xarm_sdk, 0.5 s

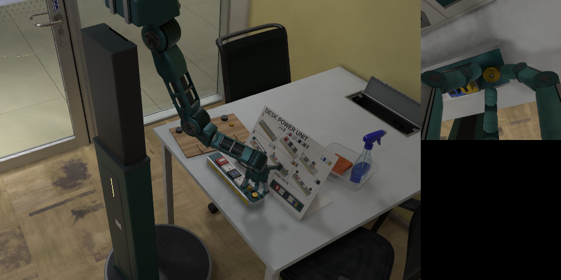R 290 -315 65, 1 0 -100, -83 -56 -1, 30, tips 0 -23 153, 20 12 152, -20 12 153. Base. Camera -669 -1160 1323, 51 60 -62, 78 -63 2
arm.set_servo_cartesian([289.7, -314.5, 65.2, -179.4, -0.1, -55.7])
arm.set_gripper_position(173)
arm.move_thumb(0.0, -23.3, 152.6)
arm.move_index(20.2, 11.7, 152.4)
arm.move_middle(-20.3, 11.7, 152.8)
base.move(0.0, 0.0, 0.0)

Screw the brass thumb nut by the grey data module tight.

arm.set_servo_cartesian([289.8, -314.9, 53.7, -179.5, -0.1, -55.7])
arm.set_gripper_position(149)
arm.move_thumb(0.0, -19.8, 152.6)
arm.move_index(17.7, 10.6, 152.3)
arm.move_middle(-17.2, 10.2, 152.6)
